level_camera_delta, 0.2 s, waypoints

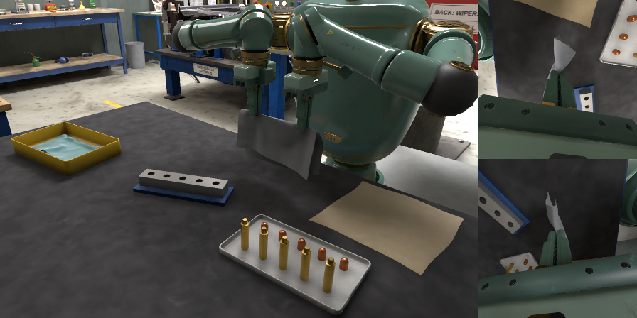R 40 296 897, 0 100 -1, 67 1 74, 2. L 149 295 793, 0 100 0, -68 0 -74, 2. Base. Camera 486, 0 44 90, 100 0 0

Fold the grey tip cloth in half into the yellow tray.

R500500500500500500499 L500500500500500500499 B500500500
